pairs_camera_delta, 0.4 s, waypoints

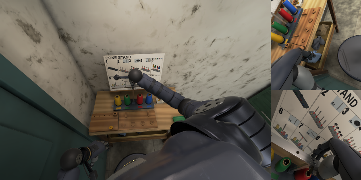R -17 -34 733, 1 62 79, -4 -79 62, 17, tips 15 30 124, 24 61 126, 6 62 125, -10 43 56, -22 42 51. L -199 376 573, -14 78 61, -58 43 -69, 96, tips 15 12 123, 21 -106 124, 4 -106 125, -13 -107 122, -28 -104 102. Base. Head -33 52. Camera 824, 0 -61 -79

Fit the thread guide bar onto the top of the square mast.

R: position x=+0 y=+2 z=+3 rotation rx=+0.0 ry=-1.5 rz=-1.8 grip=-15 thumb thumb_x=+2 thumb_y=+15 thumb_z=-4 index index_x=-2 index_y=-10 index_z=-3 middle middle_x=+0 middle_y=-6 middle_z=-3 ring ring_x=+0 ring_y=+0 ring_z=+0 little little_x=+1 little_y=-1 little_z=+0 | L: position x=+0 y=+0 z=+0 | base forward=+0 left=+0 turn_left=+0.0 | head pan=+0.2 tilt=+0.0
